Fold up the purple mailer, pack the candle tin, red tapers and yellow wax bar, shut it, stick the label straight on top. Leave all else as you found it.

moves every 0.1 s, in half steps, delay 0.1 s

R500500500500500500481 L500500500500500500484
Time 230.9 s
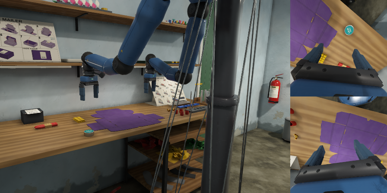C510 R510557609500600500449500414094e558523550 L420559541500600500449500414094e475506483

R491506472502502503500 L501504472501502502500
R473514427505506506462 L499510427504506505469
R466520397506508508500 L500516396506508508500
R464520389507510509460 L501516388506508508472
R464520389507510512470 L501516390506506508500
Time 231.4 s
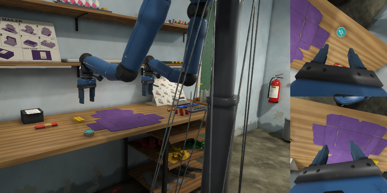C510 R503562590495600505444501417053e565525539 L420562521495600504445501417049e483516469

R465522393506510511466 L500516396506506508482
R464522396506510511500 L501516398505508509500
R463522397506508511476 L498516397505508509483
R462522396506508511500 L498518397503508508500
R462522393506510511500 L500518393503508508483
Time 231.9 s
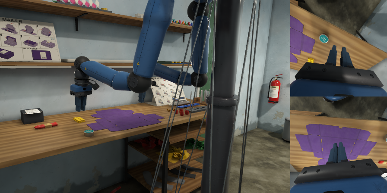C510 R494567564487598512438501422000e575525534 L420566495489599510439501420016e495522454

R473516420503506508500 L500516393505508509500
R489506466501502504500 L499516394506506508500
R498502494 L499512424504504505500
L501504469500502503500
R500500503 L500500497
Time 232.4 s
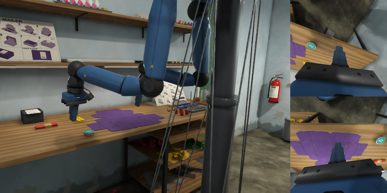C510 R489570551483597515435500424000e578525535 L420570470483597515435501424000e507525445

hold
hold
hold
hold
R499498498
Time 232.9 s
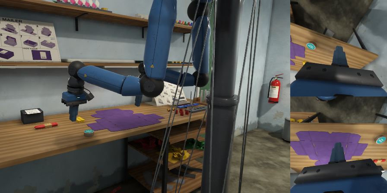C510 R489570551483597515435500424000e578525535 L419570470483597515435500424000e507525445

hold
R500500500
hold
hold
B500499499
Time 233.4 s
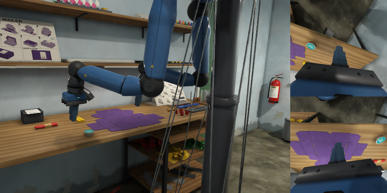C510 R489570551483597515435500424000e578525535 L419570470483597514435500424000e507525445

B501491492
B503478481
B505464469
B506453459
B506446453
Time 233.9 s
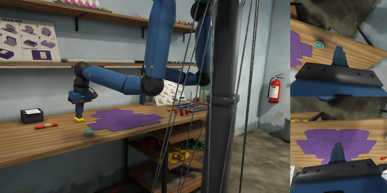C510 R501569568485597517428501430000e588525547 L424570495485597517428501430000e510525463

B505445452
B505448455
B504457462
B503468471
B502482483
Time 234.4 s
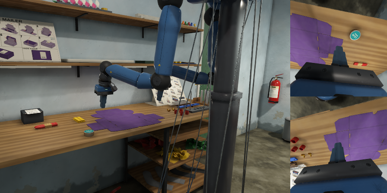C510 R529570602487597518418499442000e611525564 L442569541487598518418499442000e520525494

hold
hold
hold
hold
hold
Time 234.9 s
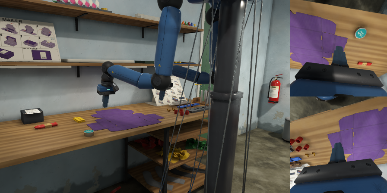C510 R529569602487597519418500443000e612525565 L441570541487597519418500443000e520525495

hold
hold
hold
hold
hold
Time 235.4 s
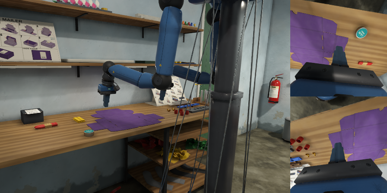C510 R530570603487597519418500443000e612525565 L443570543487597518418500443000e520525496

R498502499 L498502499
R502512501e500512500 L502510501e500512500
R502526501e500528500 L502526501e500528500
R502540501e500538500 L502540501e500540500
R500550500e501542498 L500550500e501542498
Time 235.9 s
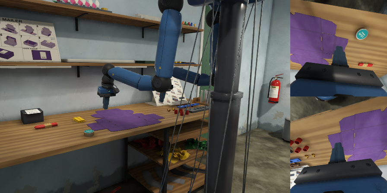C510 R530574603487597519418500443000e612527565 L442574542487597518418500443000e520528496

R500548500e501542498 L500550500e501542498
R498542499e500540500 L500544500e500542500
R500540500e500540500 L501540498e500540500
R500540500e500540500 L501538498e500540500
R500538500e500540500 L500538500e500540500
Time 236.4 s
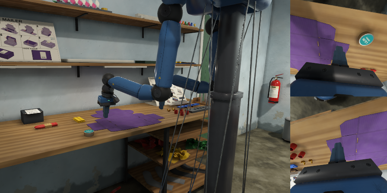C510 R530588603487597519418500443000e612541565 L442588542487597518418500443000e520541496

R500538500e500540500 L500538500e500540500
R500530500e500540500 L500530500e499540502
R500516500e499530502 L500516500e499530502
hold
hold
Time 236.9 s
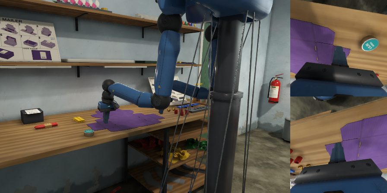C510 R530594603487597519418500443000e612549565 L442595542487597518418500443000e520549496

hold
hold
hold
E510500
E533501
E559502
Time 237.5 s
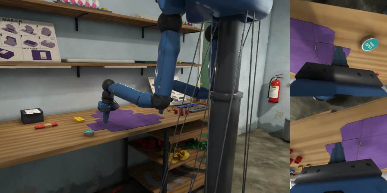C510 R530594603487597519418500443000e612549565 L442594542487597518418500443000e520549496

E570502
E559502
hold
hold
hold
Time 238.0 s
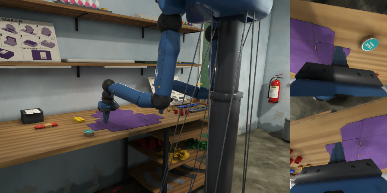C510 R530594603487597519418500443000e612549565 L442594542487597518418500443000e520549496

hold
hold
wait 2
R503532501 L501534502
R507564503 L504564502
R507564503 L504564502
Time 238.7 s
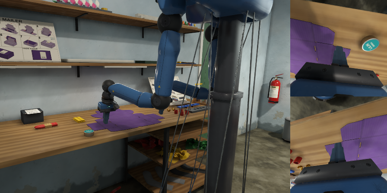C510 R530599603487597519418500443000e613549565 L442600543487597518418500443000e521549495

R503546501 L503546501
R502524499 L502524499
R502508499 L502508499
hold
hold
